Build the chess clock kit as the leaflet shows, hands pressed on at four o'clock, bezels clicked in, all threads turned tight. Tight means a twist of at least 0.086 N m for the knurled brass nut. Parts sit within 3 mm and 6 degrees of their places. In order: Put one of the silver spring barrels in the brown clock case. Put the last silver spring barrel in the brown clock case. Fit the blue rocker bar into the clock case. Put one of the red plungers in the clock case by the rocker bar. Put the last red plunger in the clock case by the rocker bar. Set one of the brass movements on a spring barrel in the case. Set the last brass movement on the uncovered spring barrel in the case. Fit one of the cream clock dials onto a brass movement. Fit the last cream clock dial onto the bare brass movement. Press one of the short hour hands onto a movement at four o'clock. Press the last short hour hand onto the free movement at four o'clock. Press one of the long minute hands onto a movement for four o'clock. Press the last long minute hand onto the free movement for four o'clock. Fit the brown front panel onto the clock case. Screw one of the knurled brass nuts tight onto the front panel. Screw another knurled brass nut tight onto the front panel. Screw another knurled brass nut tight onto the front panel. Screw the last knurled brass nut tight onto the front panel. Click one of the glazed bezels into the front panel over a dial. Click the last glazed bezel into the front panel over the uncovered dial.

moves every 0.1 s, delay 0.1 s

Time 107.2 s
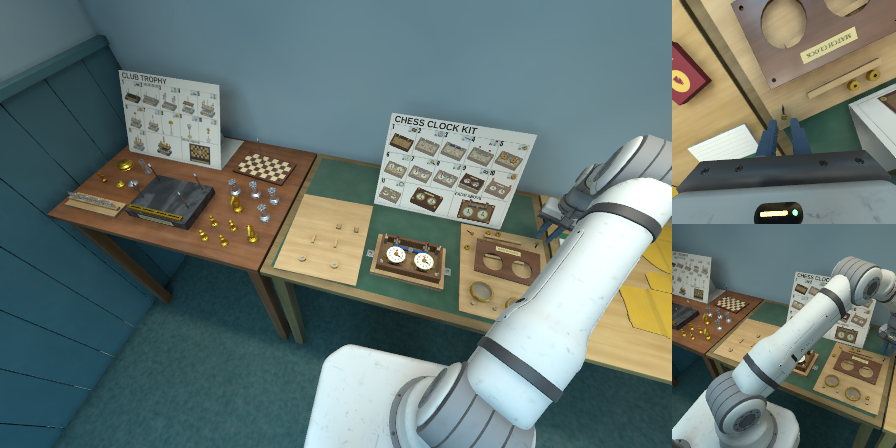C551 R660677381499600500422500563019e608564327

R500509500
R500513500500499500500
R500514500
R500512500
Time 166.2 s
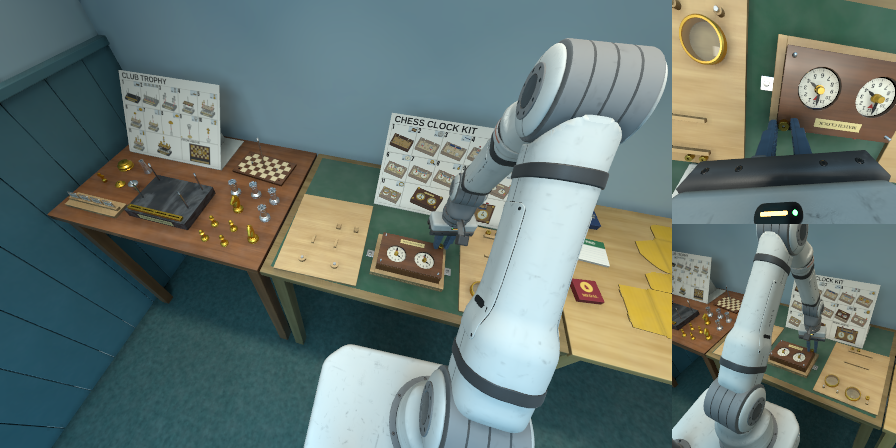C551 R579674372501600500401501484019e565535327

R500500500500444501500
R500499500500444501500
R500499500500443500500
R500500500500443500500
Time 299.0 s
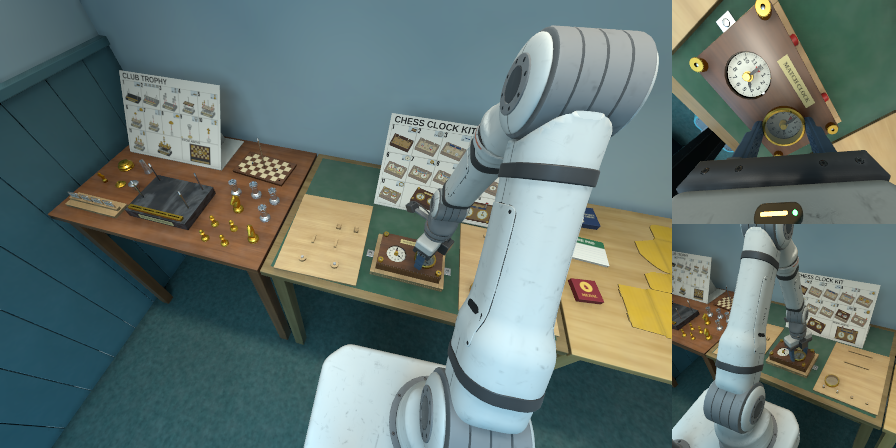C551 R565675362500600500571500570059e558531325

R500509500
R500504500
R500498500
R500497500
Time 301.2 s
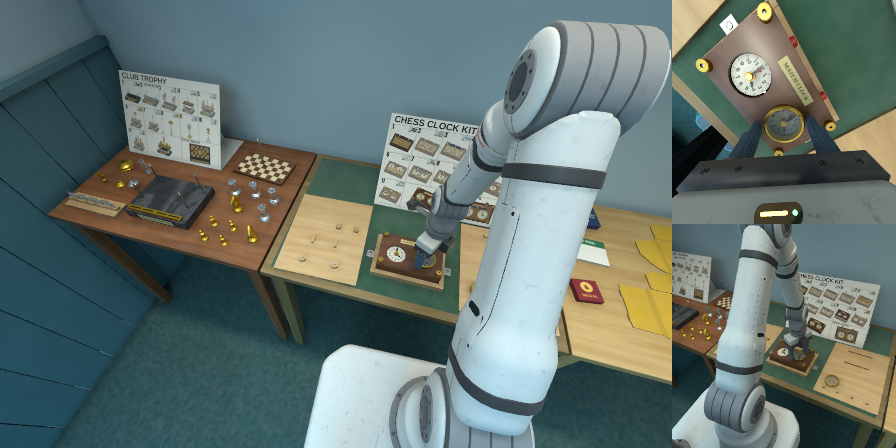C551 R565671361500600500571500570066e557529321

hold
hold
R500500501500500500483
hold
R500500500
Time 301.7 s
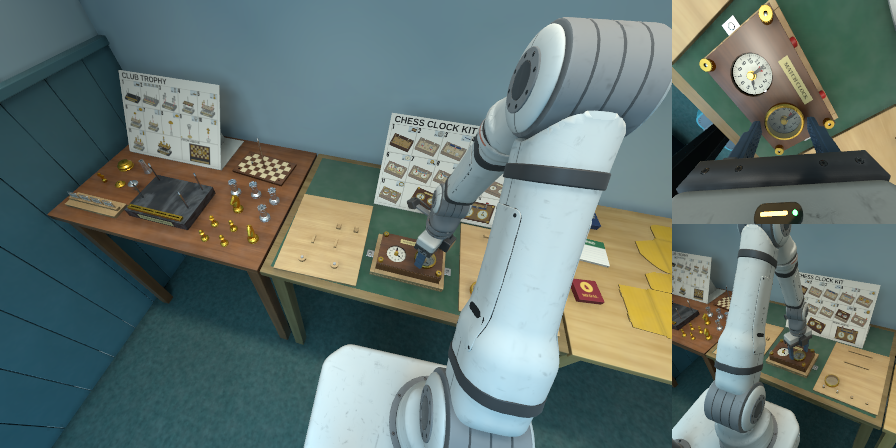C551 R565671361500600500571500570057e557529321

hold
hold
hold
R500502500
R500506500
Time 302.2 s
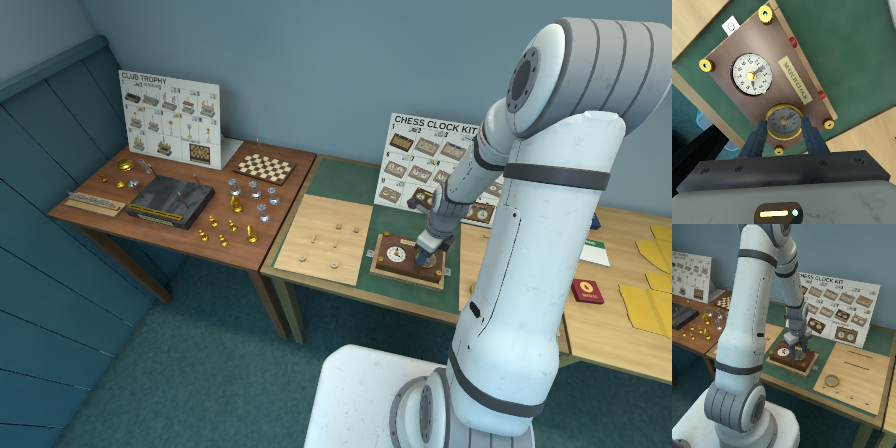C551 R565671361500600500571500570049e557529321

R500509500
R500510500
R500513500
R500514500
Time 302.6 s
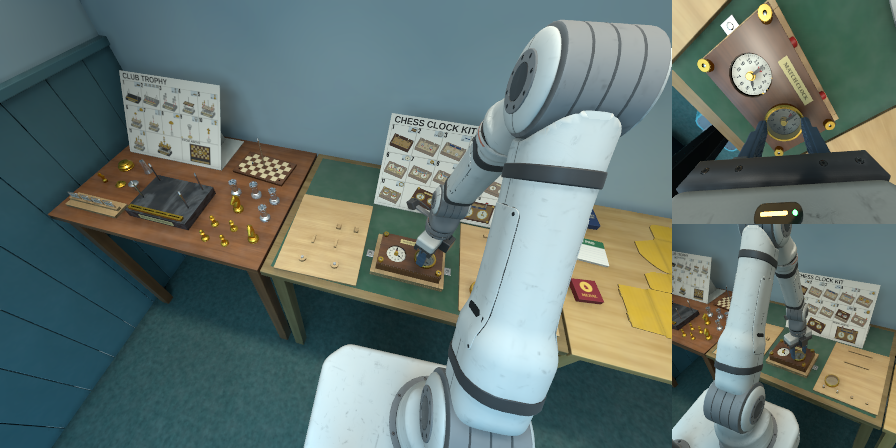C551 R565672362500600500571500570049e558530323

R500515500
hold
R500513500
R500508500
R500504500
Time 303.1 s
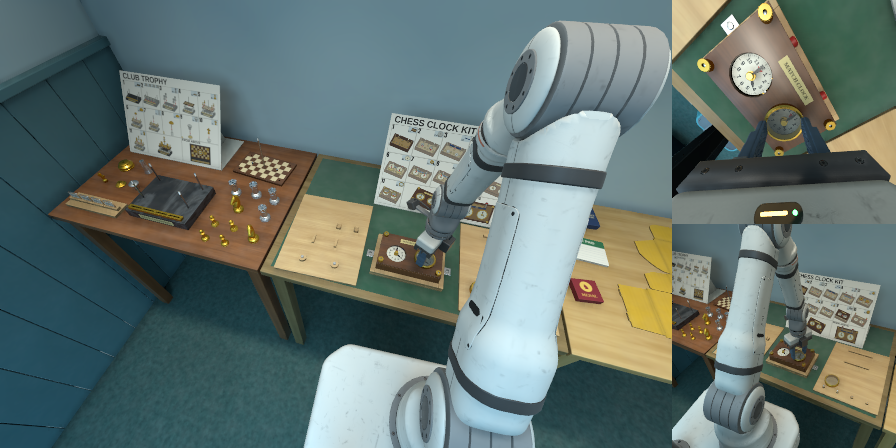C551 R565672362500600500571500570049e558529323

R500499500
R500497500
hold
hold
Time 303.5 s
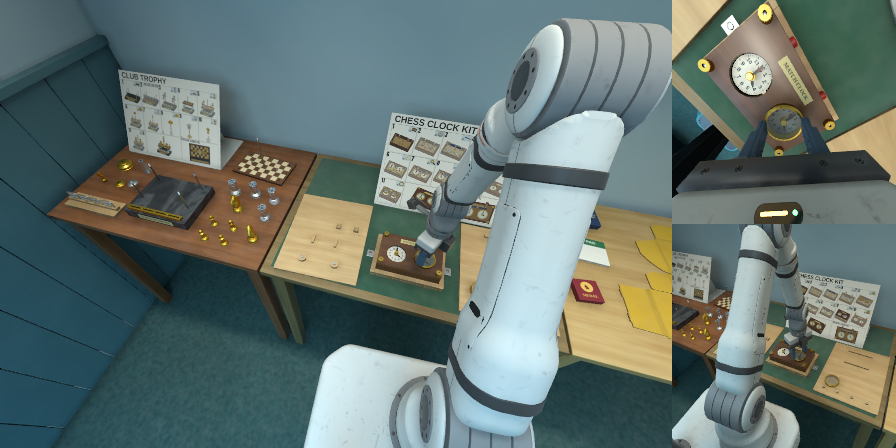C551 R565671361500600500571500570049e557529321

hold
R500500500500500500517
hold
hold
hold
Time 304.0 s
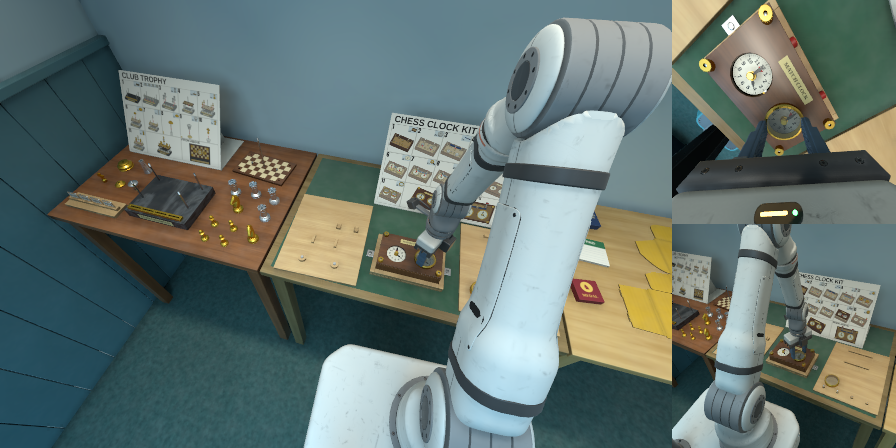C551 R565671361500600500571500570057e557529321

hold
hold
hold
R500503500
R500506500
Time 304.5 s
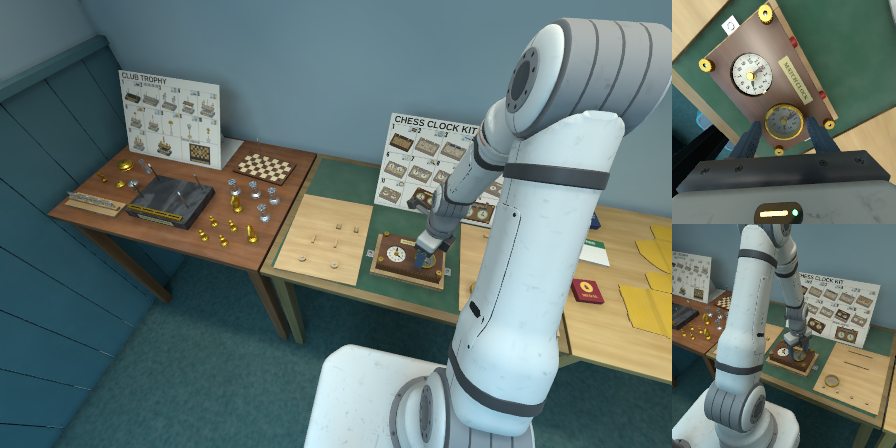C551 R565672361500600500571500570066e557529322

R500507500
R500506500
R500504500
hold
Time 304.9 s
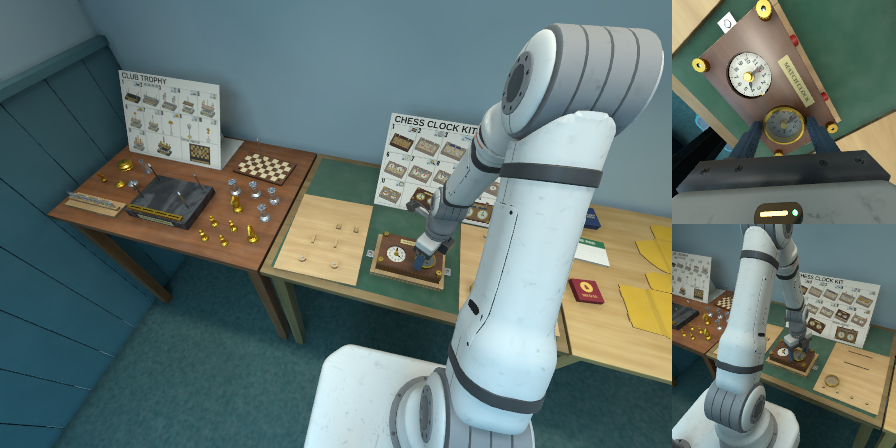C551 R565674361500600500571500570066e558531324

hold
hold
R500500500500500500481
hold
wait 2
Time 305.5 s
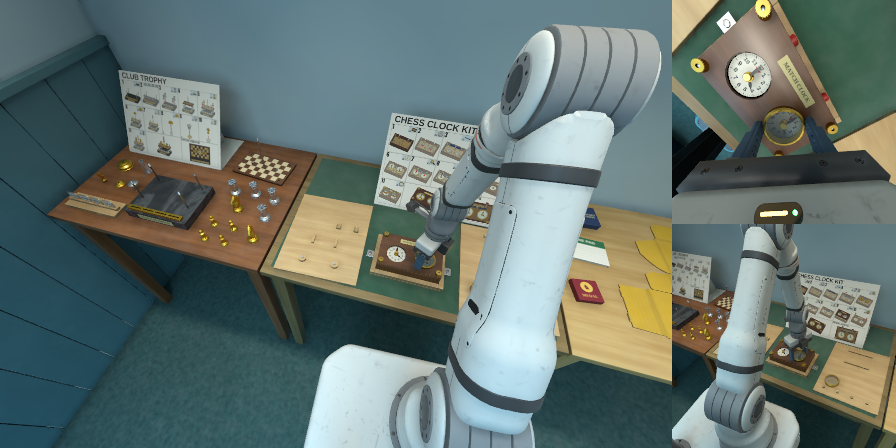C551 R565674361500600500571500570059e558531324

R500499500
R500498500
hold
hold
R500498500500500500511
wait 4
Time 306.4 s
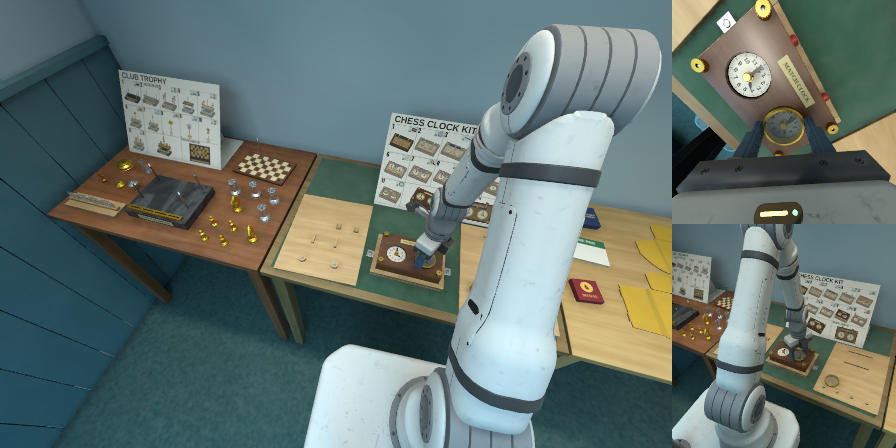C551 R565674361501600500571500570059e558531323

hold
hold
hold
hold
R501494499
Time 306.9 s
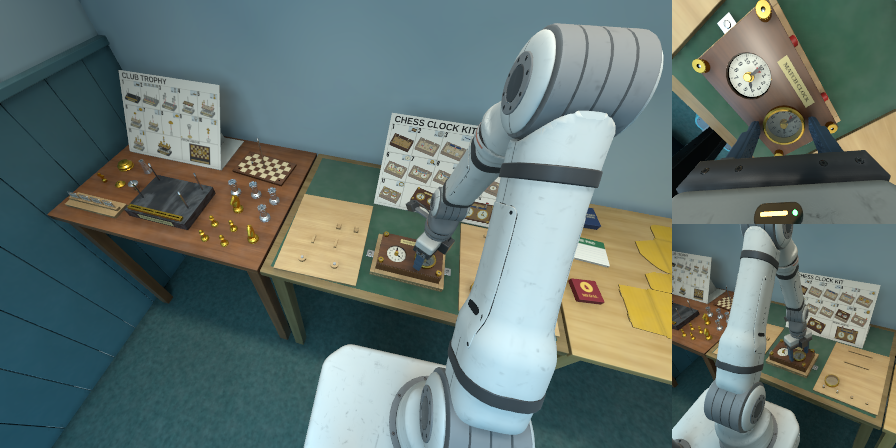C551 R565674361501600500571500570070e558530323

R504485497
R514483492500497500500
R529488484500492500500
R539494479500487500500
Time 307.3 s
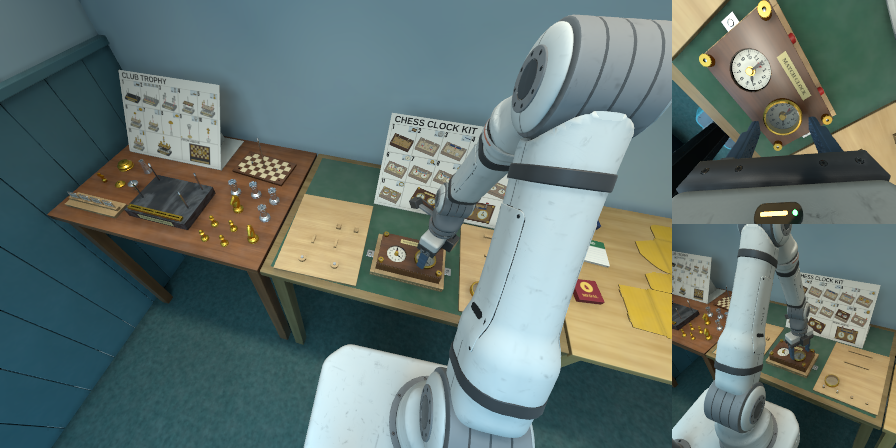C551 R570669359501600500569500573070e561526317

R542497477500484500500
R543499477500483500500
R543501477500483500500
R541506478499483499500
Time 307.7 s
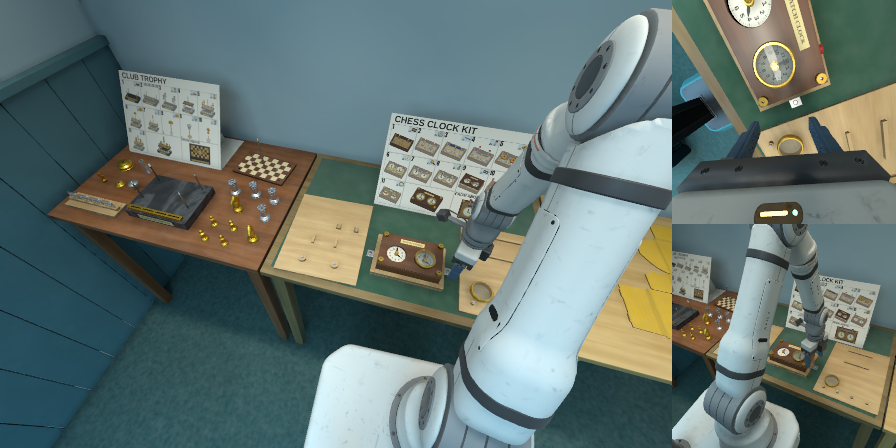C551 R590668348500600501547500588070e571525311

R538513479499483499500
R529519485500488499500
R517522491500494499500
R506517497
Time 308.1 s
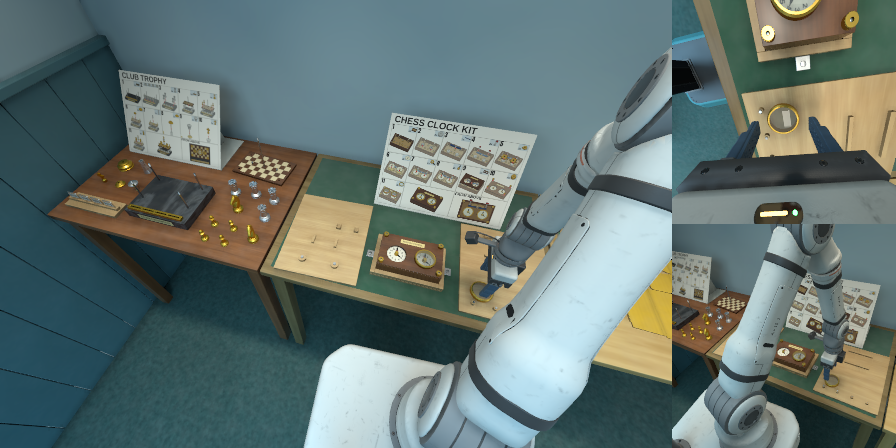C551 R602675341500600500531500595070e581530312

R501508499500500500500
hold
hold
R500501501
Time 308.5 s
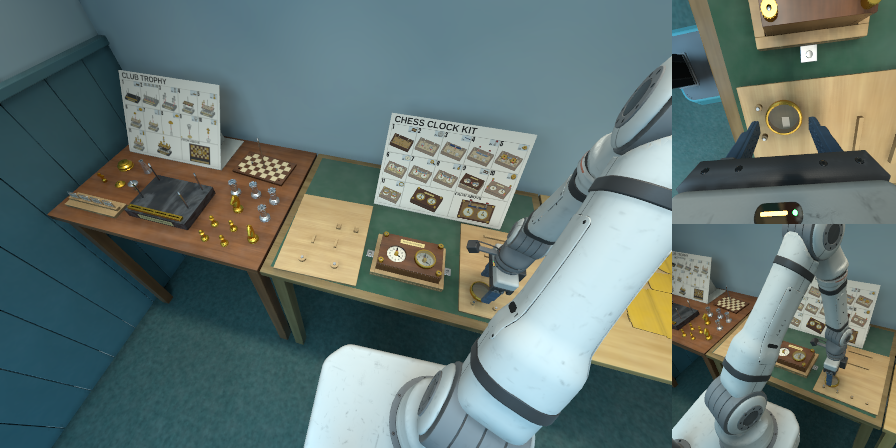C551 R603677340500600500531500595070e583531313

R500508500
R500515500
R500516500
R500512500
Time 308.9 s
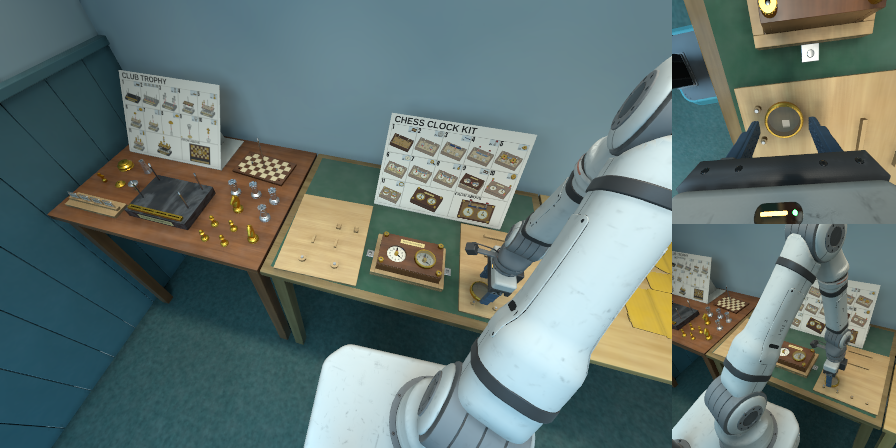C551 R603682340500600500531500595070e585535317

R500506499
hold
R500500500
hold
R500500500500500500477
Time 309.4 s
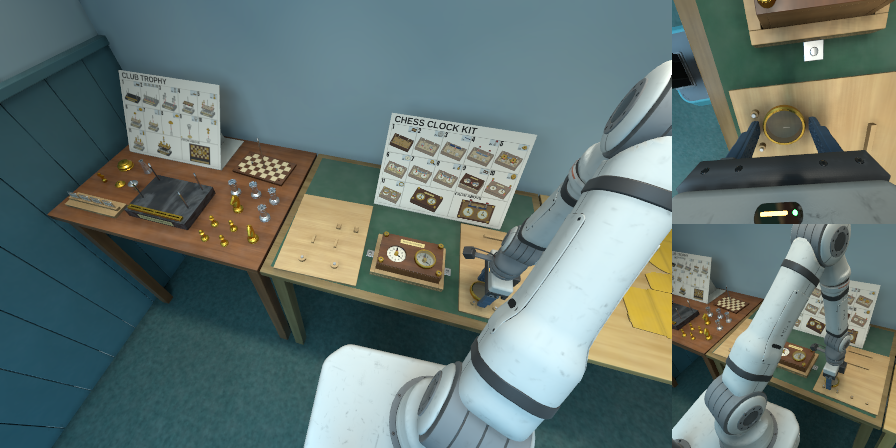C551 R603684340500600500531500595070e586536318

hold
hold
hold
hold
hold
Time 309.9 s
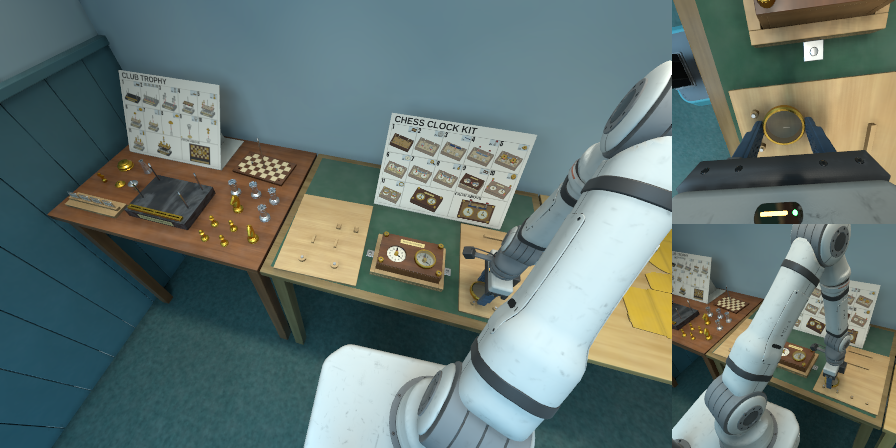C551 R603684340500600500531500595058e586536318

R500498500
R500489500
R498478501
R491467504
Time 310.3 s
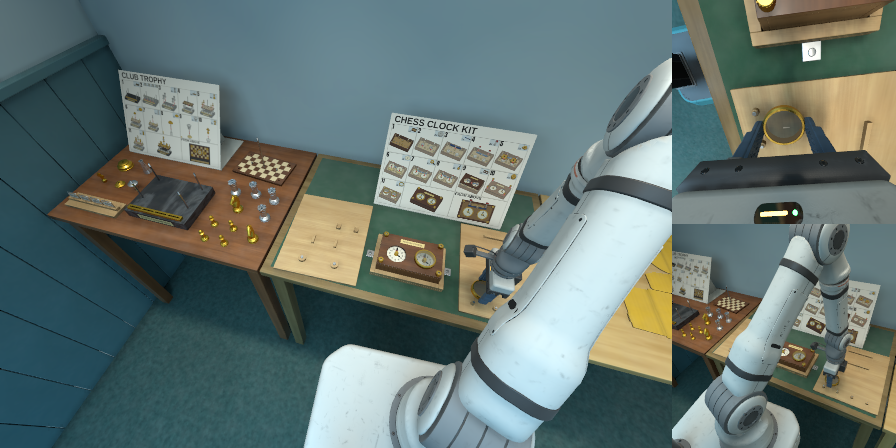C551 R602677341500600500531500595058e584533315

R482462508
R470470513
R461482517499499500500
R456493520
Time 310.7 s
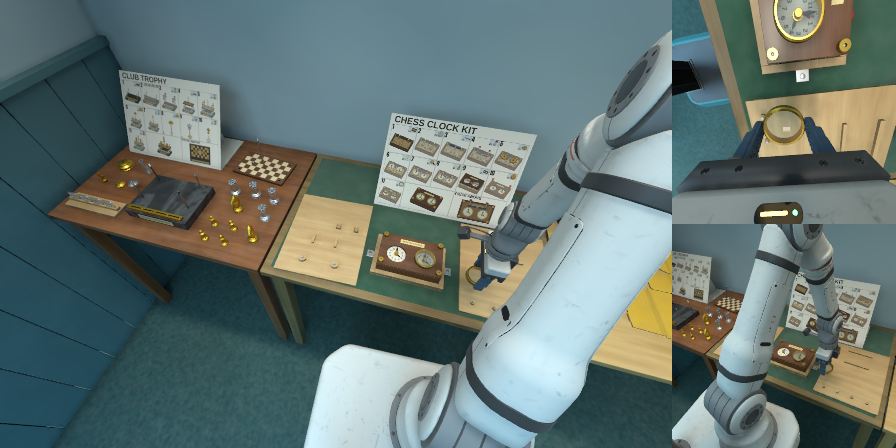C551 R591667346501600500530500595058e571525310

R455498521500499500500
R454500521
R454500521501499501500
R454500521
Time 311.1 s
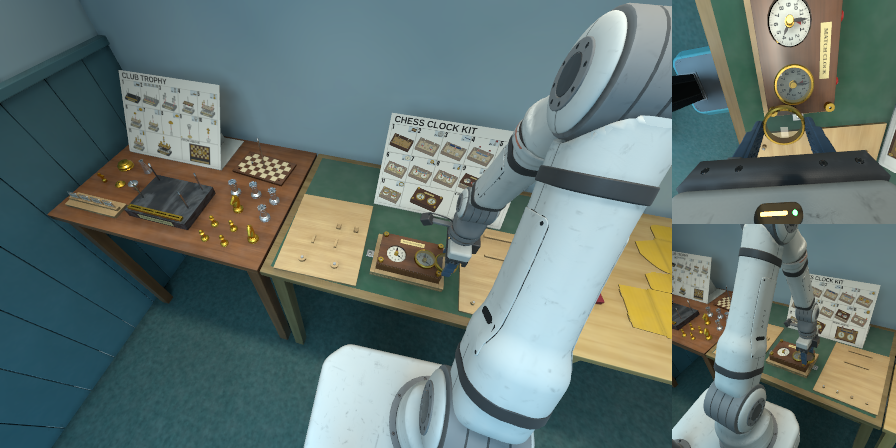C551 R569666356501600500529500596058e559525314

R455500521500499501500
R455502521500498501500
R457505520
R467509515
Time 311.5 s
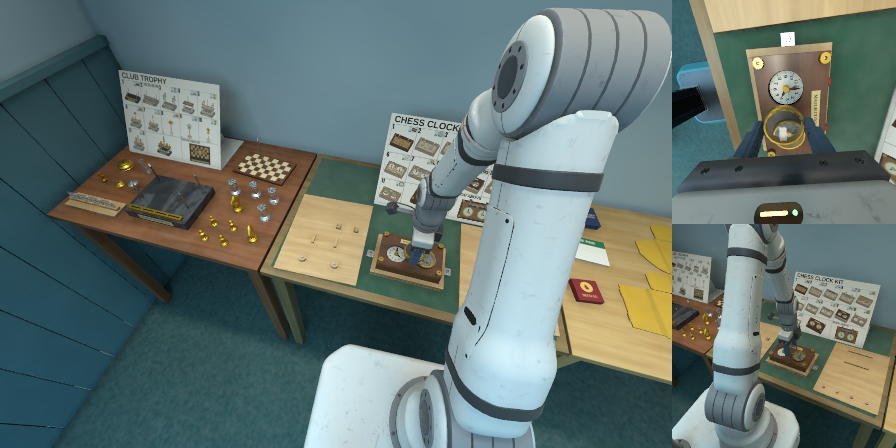C551 R550668365501600500527500596058e549527319

R479512509
R490509504
hold
hold
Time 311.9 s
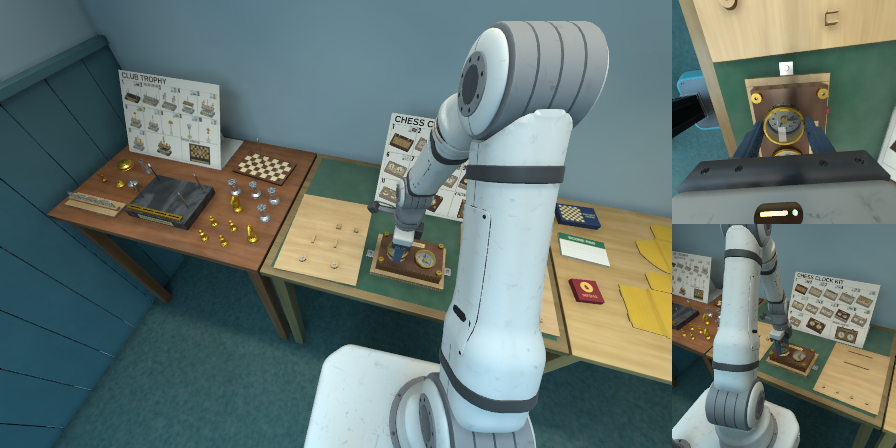C551 R546671367500600500527500596058e546530323

hold
R501503501
R501507501
R500509501
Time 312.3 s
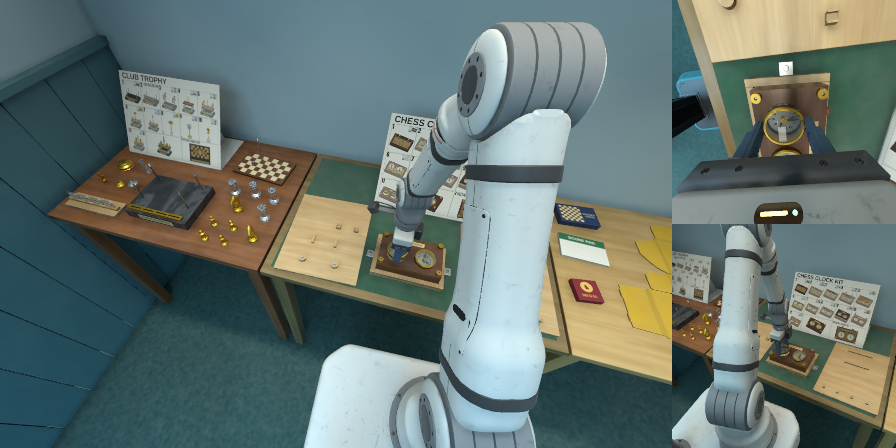C551 R547673367500600500527500596058e546531324

R500509500
R500506499
R500502500501499500500
hold
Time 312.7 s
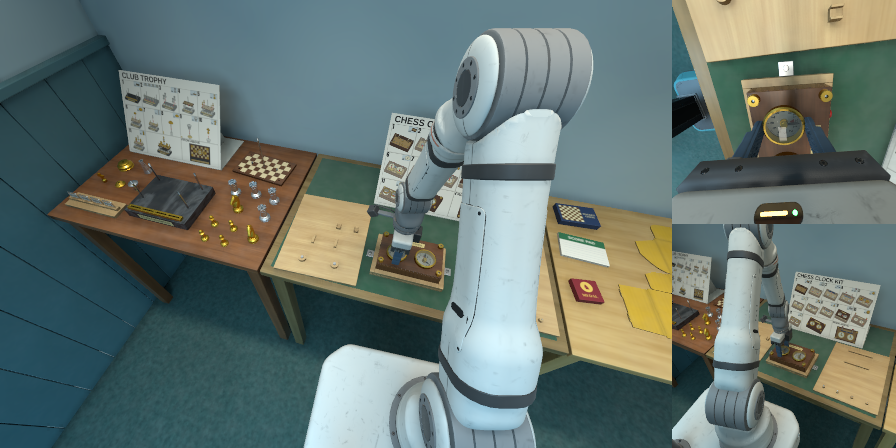C551 R546674367500600500527500596058e546532326

hold
R500501500500500500510
R500501500500500500508
hold
hold
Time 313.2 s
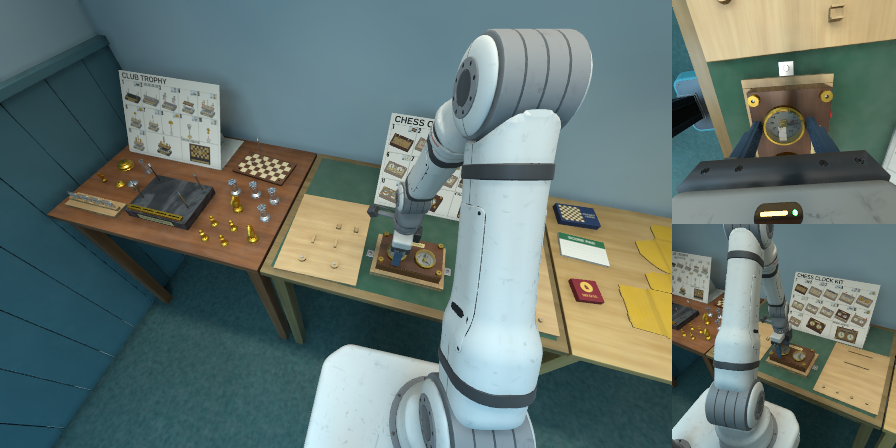C551 R546675367500600500527500596066e546532326

R500499500
R500496500
R500493500
R500491500
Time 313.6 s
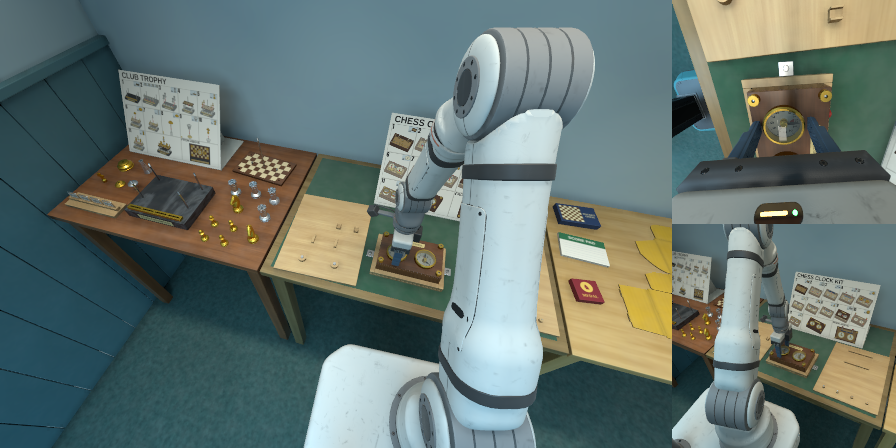C551 R546673367500600500527500596066e546531325

R500492500
R500495500
hold
hold
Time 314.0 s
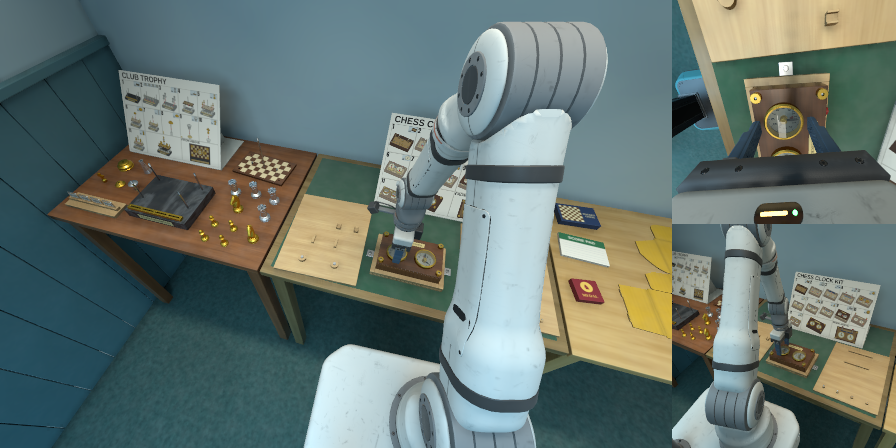C551 R546671367500600500527500596066e546530324

hold
R500500500500500500483
hold
hold
hold
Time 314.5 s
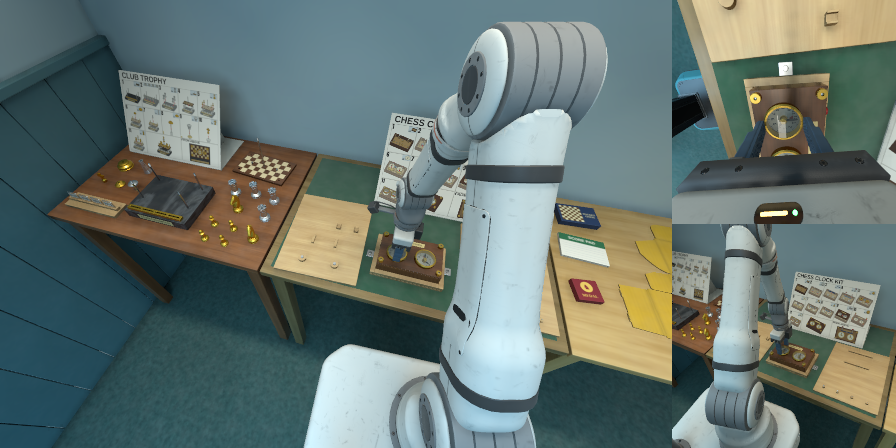C551 R546671367500600500527500596049e546530324

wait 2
R500502500
R500506499
R500508500
R500509500
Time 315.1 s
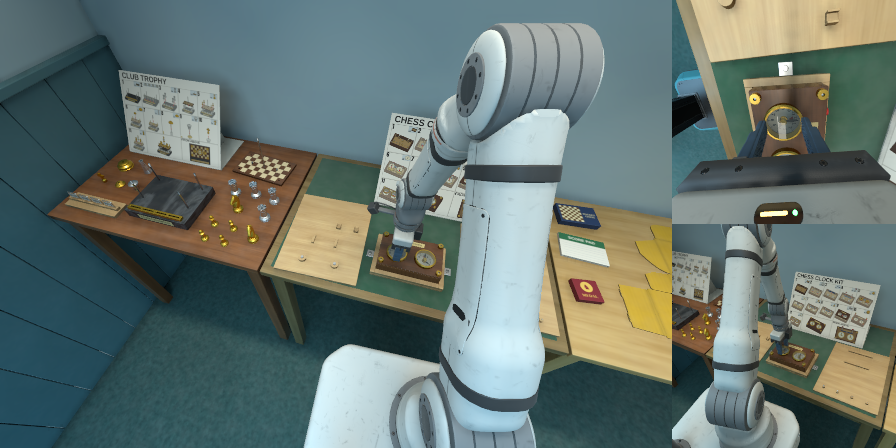C551 R546672367500600500527500596049e546531325

R500512500
R500514500
hold
hold
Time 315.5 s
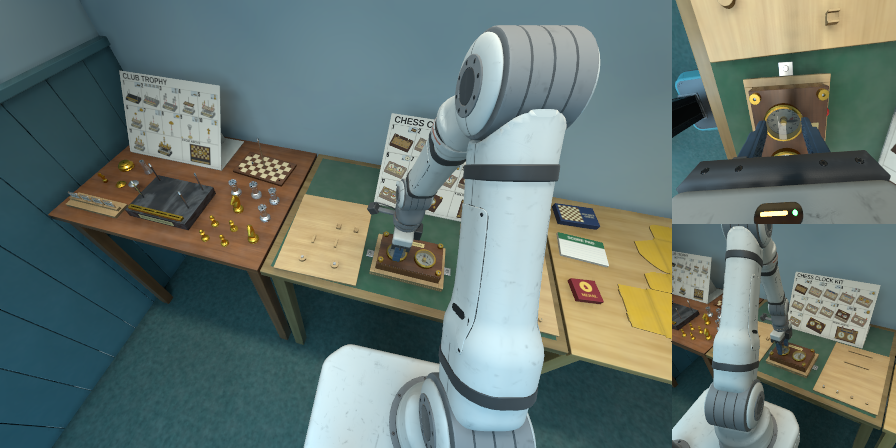C551 R546672368500600500527500596049e546531326

R500512500
R500508500
R500504500
R500499500
R500497499
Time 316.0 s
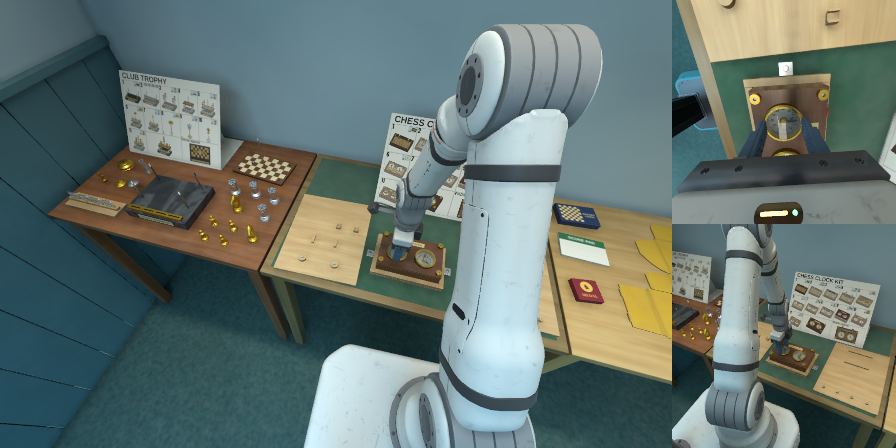C551 R546672367500600500527500596049e546530324

hold
R500498500
hold
hold
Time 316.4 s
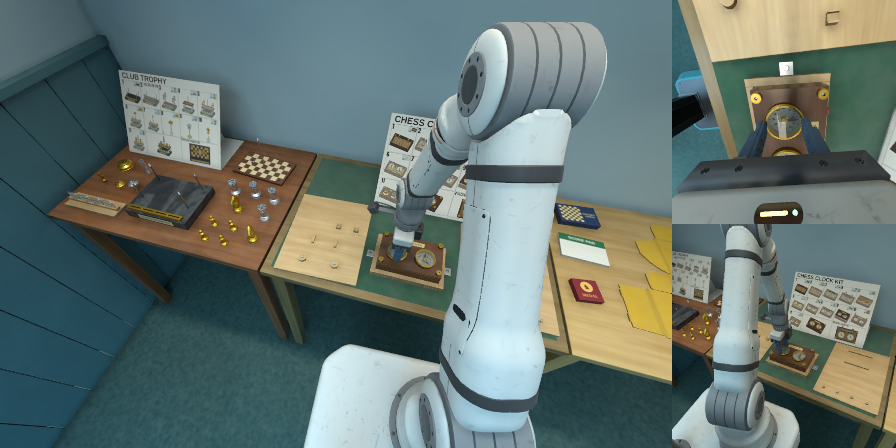C551 R546671367500600500527500596049e546530324

R500500500500500500517
hold
hold
hold
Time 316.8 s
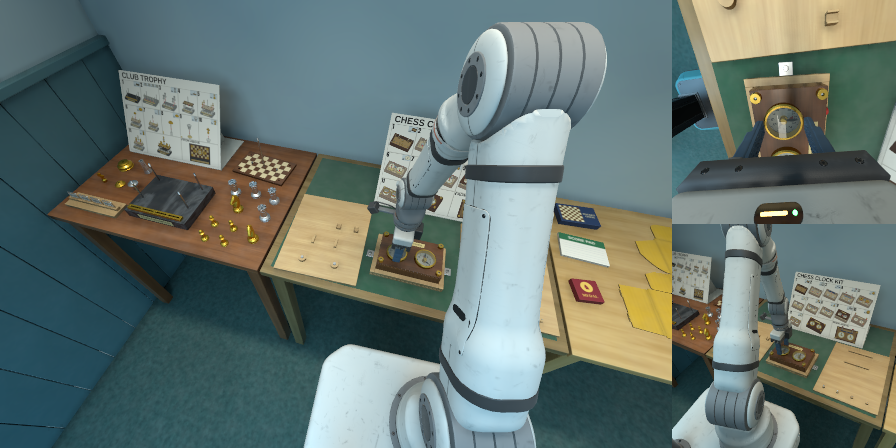C551 R546671367500600500527500596066e546530324

hold
hold
R500502500
R500504500
R500506500
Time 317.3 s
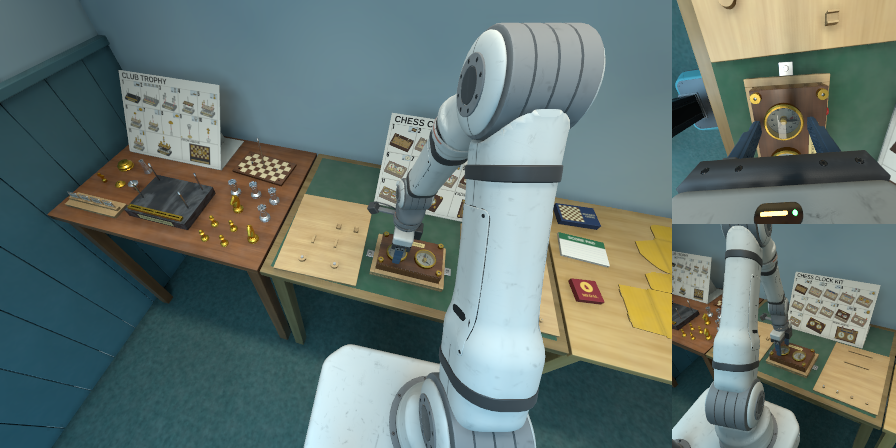C551 R546672367500600500527500596066e546530324

R500507500
R500506500
hold
hold
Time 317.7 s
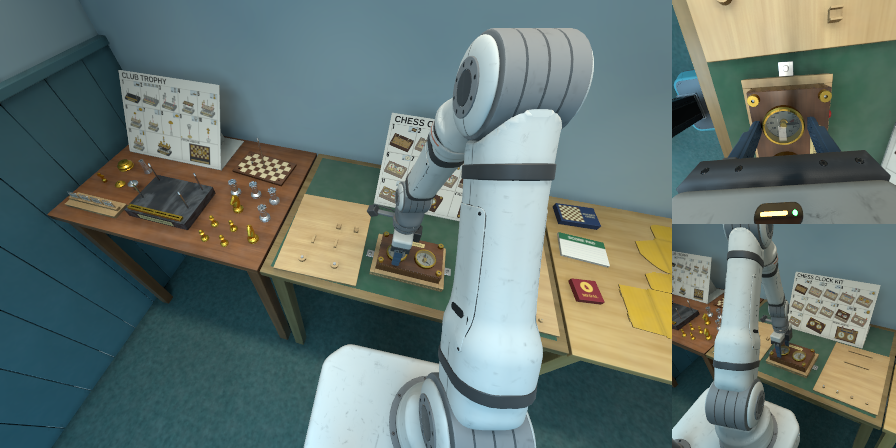C551 R546674367500600500527500596066e546532326

hold
R500500500500500500481
hold
hold
hold
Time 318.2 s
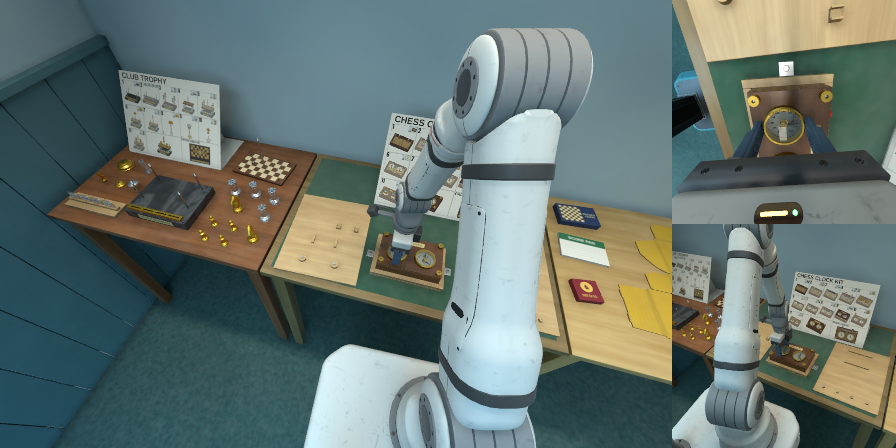C551 R546674367500600500527500596058e546532326

hold
hold
R501499500
R501498500
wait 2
R500498500500500500510
R500498501501500500508
hold
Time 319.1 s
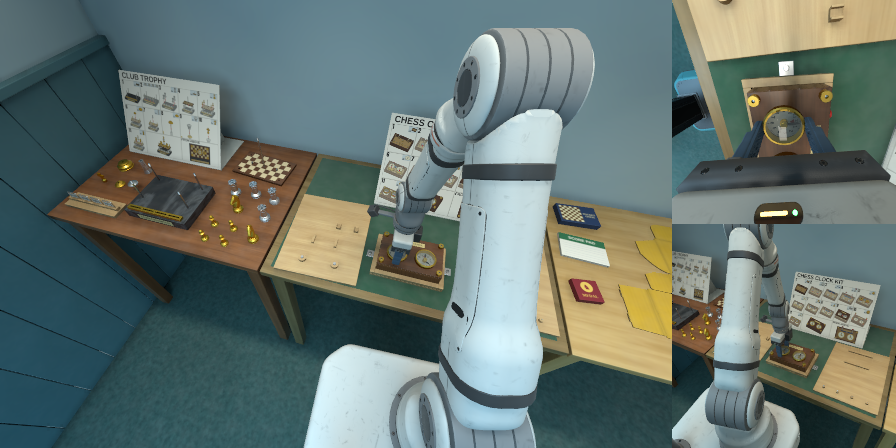C551 R547674367500600500527500596060e546532326

R500498500500500500500
hold
R500492500
R500480500
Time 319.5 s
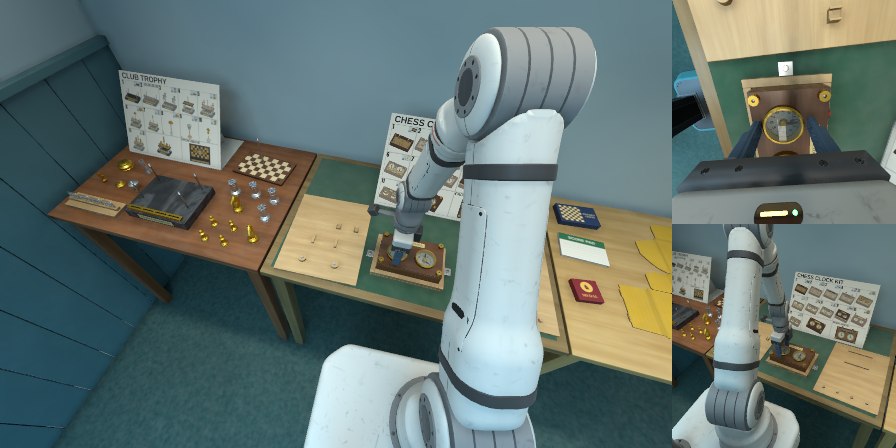C551 R547673367500600500527500596066e546531325

R502468499
R506460499
R513458501
R519459502
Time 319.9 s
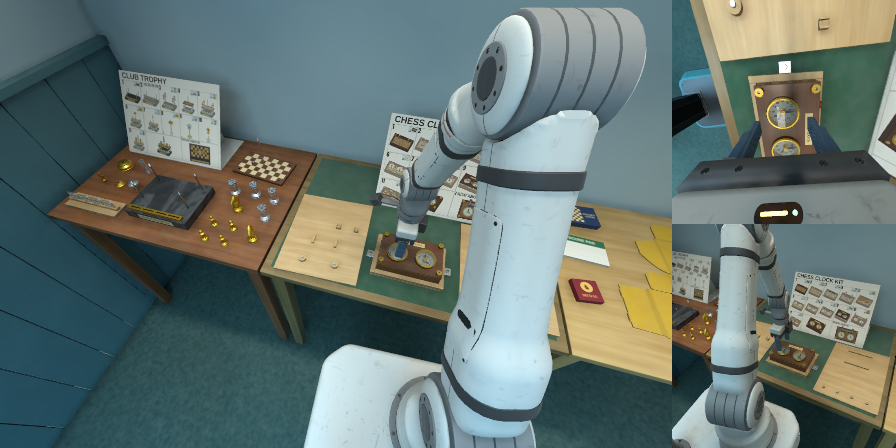C551 R548659367500600500526500596066e547522313

R520464502
R519471501
R513481501
R506492501
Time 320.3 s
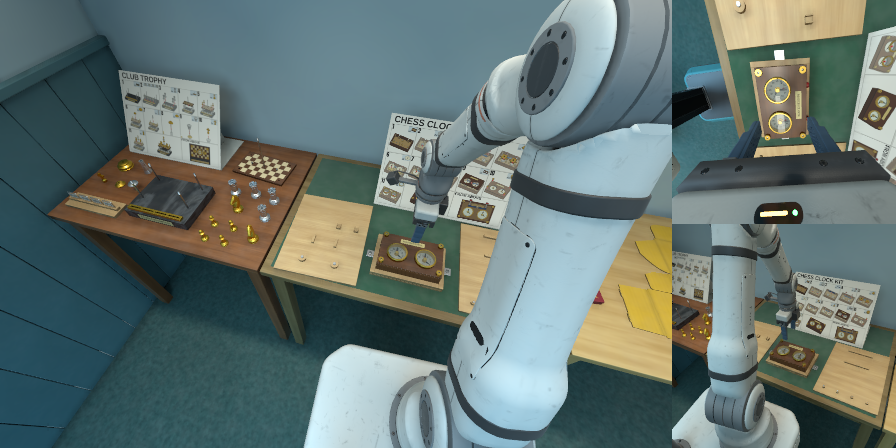C551 R557644368500600500527500596066e550518304

hold
hold
hold
hold
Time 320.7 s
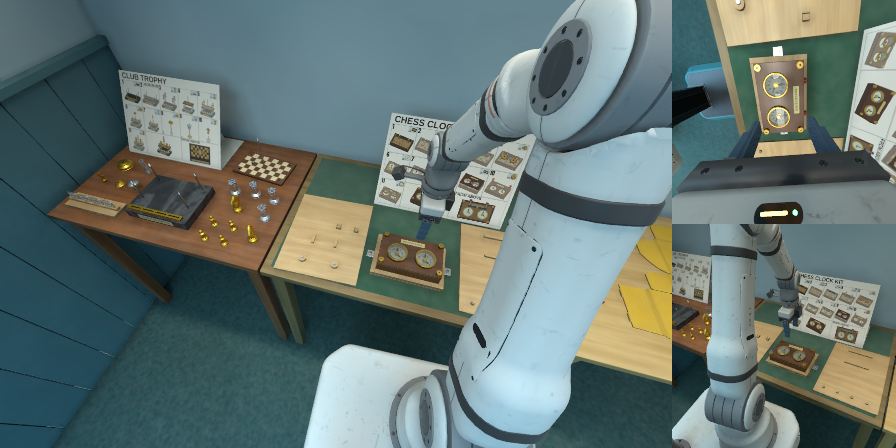C551 R557644368500600500527500596066e550518304

hold
hold
hold
hold
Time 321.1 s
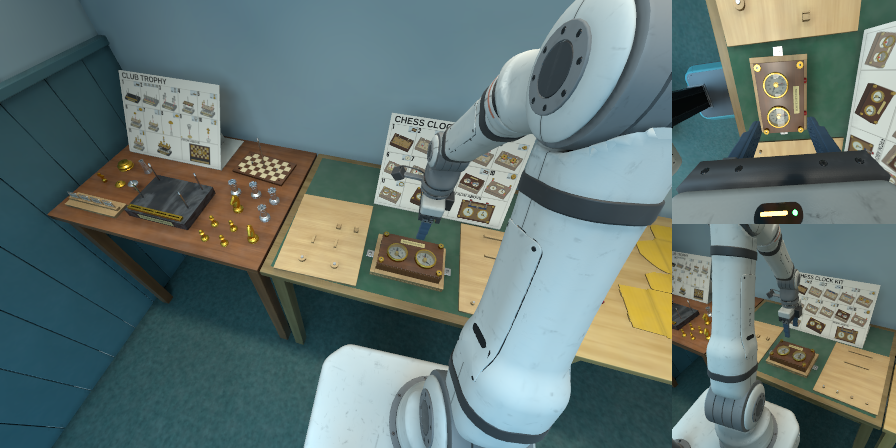C551 R557644368500600500527500596066e550518304

hold
hold
hold
hold
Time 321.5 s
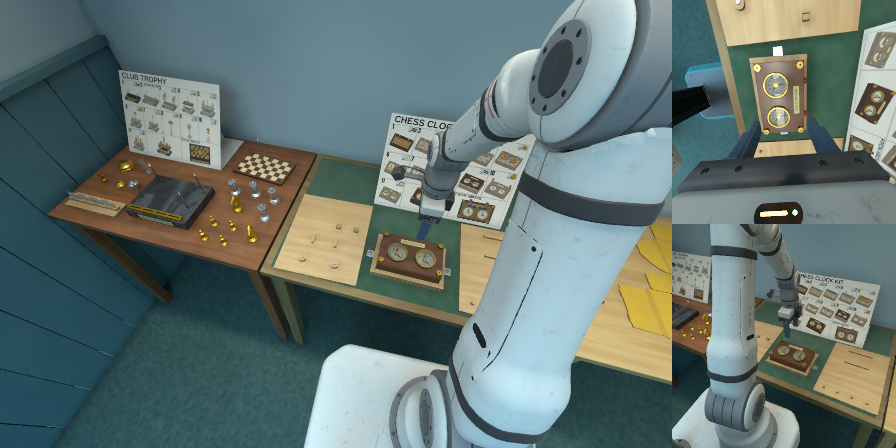C551 R557644368500600500527500596066e550518304

done
